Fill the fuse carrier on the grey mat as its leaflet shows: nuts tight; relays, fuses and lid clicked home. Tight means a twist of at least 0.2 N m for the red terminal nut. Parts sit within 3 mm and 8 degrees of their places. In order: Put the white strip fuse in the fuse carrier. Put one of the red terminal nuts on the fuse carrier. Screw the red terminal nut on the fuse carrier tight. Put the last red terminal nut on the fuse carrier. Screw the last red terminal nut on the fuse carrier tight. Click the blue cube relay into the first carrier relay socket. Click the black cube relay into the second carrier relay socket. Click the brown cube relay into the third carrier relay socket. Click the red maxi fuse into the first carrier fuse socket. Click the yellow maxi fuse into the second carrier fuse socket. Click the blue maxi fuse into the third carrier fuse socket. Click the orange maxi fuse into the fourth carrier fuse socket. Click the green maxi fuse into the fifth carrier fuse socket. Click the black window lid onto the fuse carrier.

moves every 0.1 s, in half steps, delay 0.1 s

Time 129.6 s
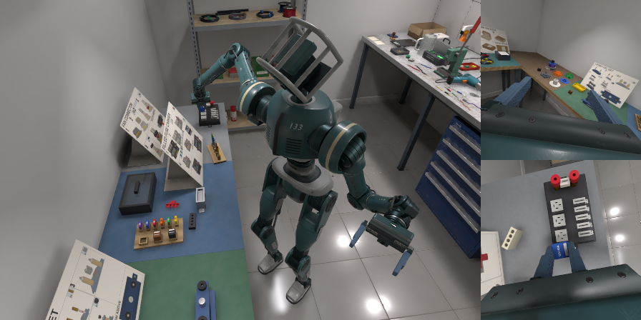C540 R430727640494590543599499516027e491629599 L580680354432507427426494567110e612726451

R493550534505506502500e471538502
R494530513
hold
hold
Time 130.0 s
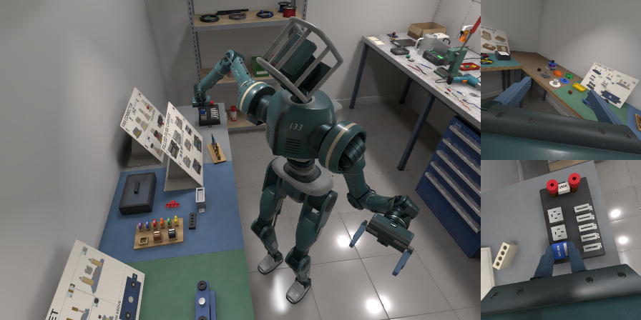C540 R430736647495588546599499512027e484637599 L580680355433507427426494567110e612726451

hold
hold
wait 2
R499502497
hold
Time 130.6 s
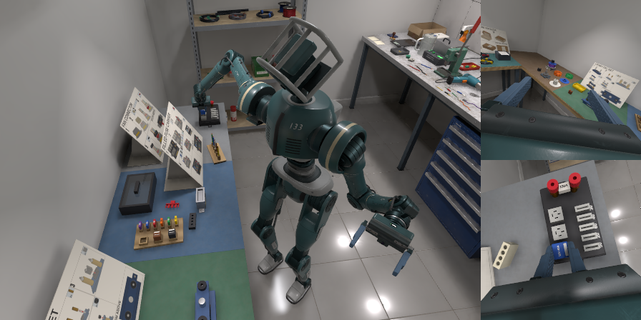C540 R429736647495589546599500512027e484637599 L580680354433507427426494567110e612726451

hold
hold
R500502500
R501506498502500501500
R501508498
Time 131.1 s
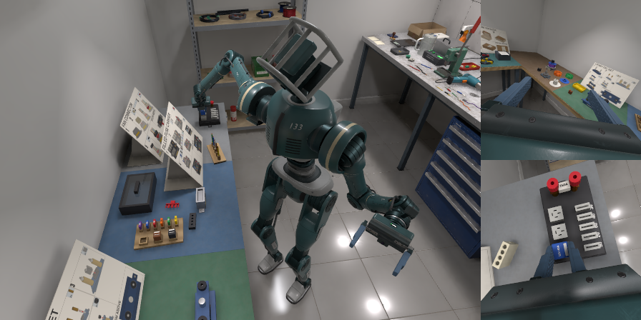C540 R429736646495588546599500512027e483637599 L580680354433507427426494567110e612726451

R501510498
R501510498
R501512498
R500510500
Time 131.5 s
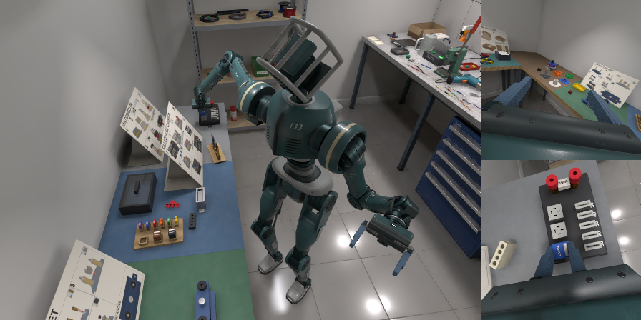C540 R430739646495588547599500512027e482638599 L580680354433507427426494567110e612726451

R500510500
R500510500
R500512500
R500514500
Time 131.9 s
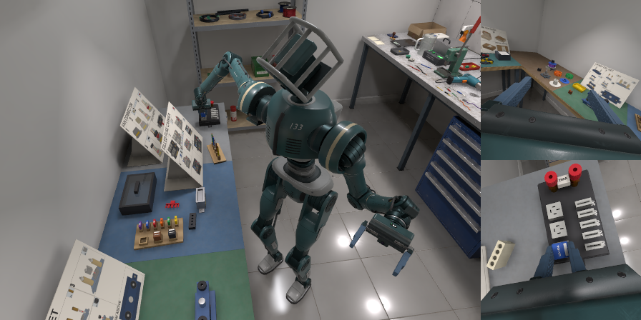C540 R430740646494588547599500512027e481639599 L580680354433507427426494567110e612726451

R500516500
R500520500
R499522502
R499526502
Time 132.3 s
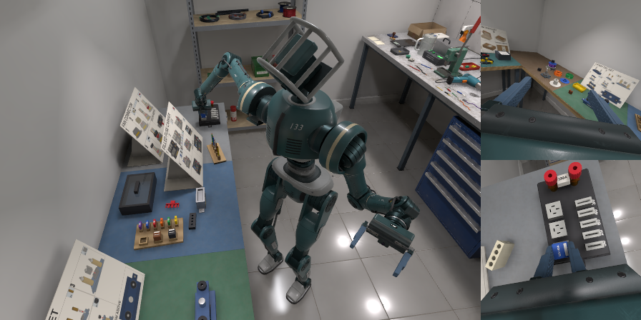C540 R430741646494588548599500512027e480639599 L580681354433507427426494567110e612726451

R500526500
R500528500
R500532500
R500538500
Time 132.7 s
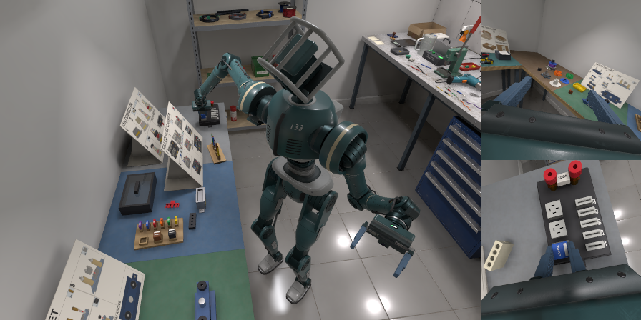C540 R430742646494588548599500512027e479640598 L581681354433507427426494567110e612726451

R500542500498500499500
R497508503498500499500
R497506501
hold
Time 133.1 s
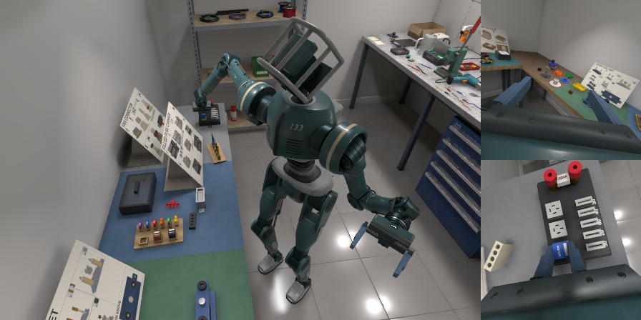C540 R429742646494587548599500512027e479640598 L580680354432507427426494567110e612726451

hold
hold
hold
R499502502
hold
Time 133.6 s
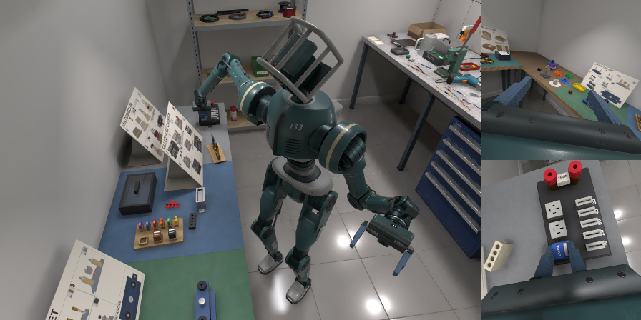C540 R430742646494588548599500512027e480640598 L580680354433507427426494567110e612726451

hold
hold
R500500500
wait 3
R500500500500500500510
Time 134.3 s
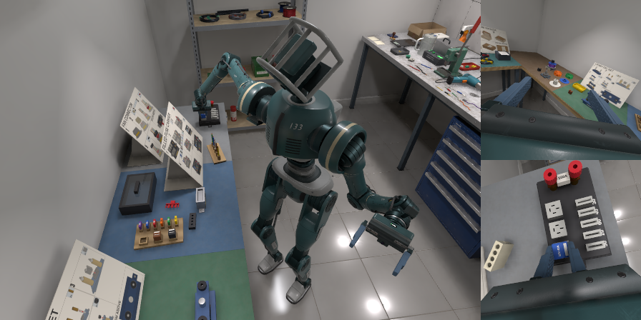C540 R430742646494588548599500512027e480639598 L580680354433507427426494567110e612726451

R500500500500500500509
hold
hold
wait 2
R499480497
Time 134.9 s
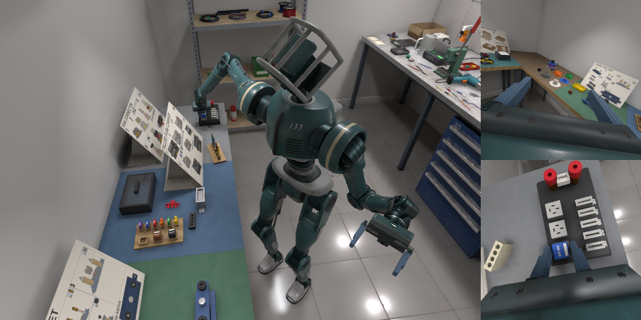C540 R430742646494588548599500512036e480639598 L580680354433507427426494567110e612726451

R499456493499498497500
R502430475497496497500
R505414450494492495510
R506416417493486492500e553444495
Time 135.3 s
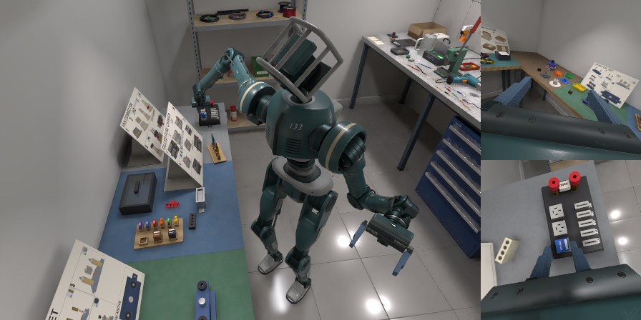C540 R430731642495588546599499514036e484634599 L580680355433507427426494567110e612726451

R507432391489480491500
R508450374487478490500
R508462365485476489500
R508474359485476489500
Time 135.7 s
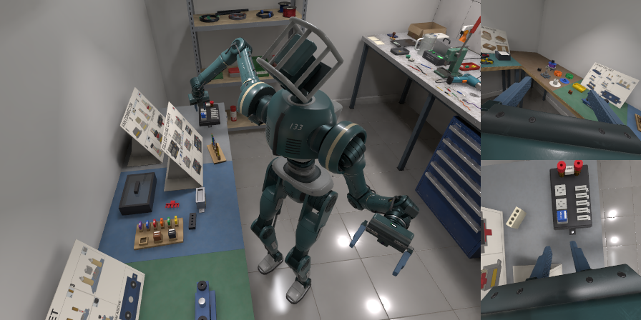C540 R431718619494592539596494528039e494623597 L580680354433507426426494567110e612726451

R511482358483476488500e508490497
R511488358483474490500
R509492357482474492500
R510498355481474494500
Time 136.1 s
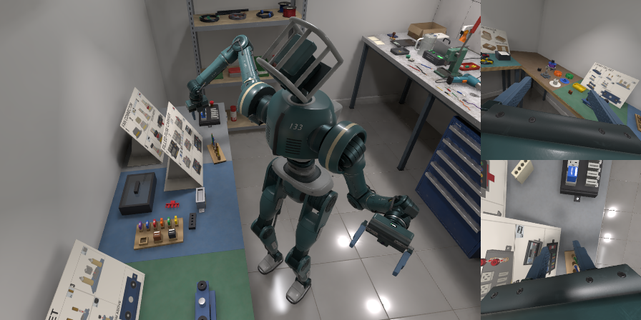C540 R433713590495596528588492546046e495619595 L580680354433507426426494567110e612726451

R510502355483474494500
R510504355483472494500e458530505
R509506357482472496500
R509508357479472497500
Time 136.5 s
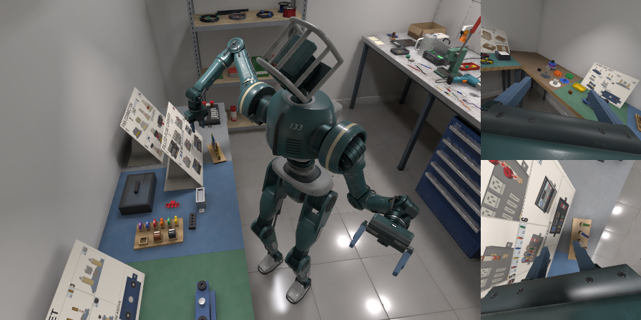C540 R435713560495599515577495563046e489622596 L580680354433507427426494567110e612726451

R511508358479472497500
R509510357481472498500
R509512357482472501500
R506512358483472503500
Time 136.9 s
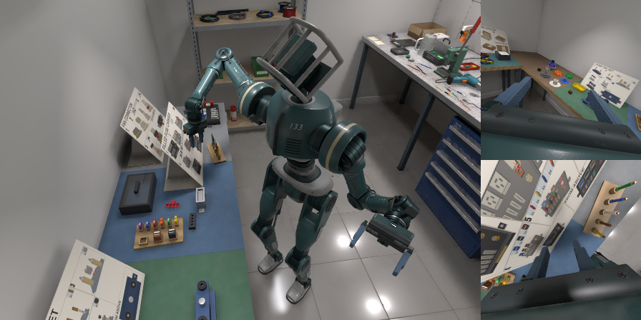C540 R437715530494600500563504578046e474633594 L580680354433507427426494567110e612726451

R506512358482472505500
R502514358484472506500
R499514359488472508500
R495516360491472511500e421612392
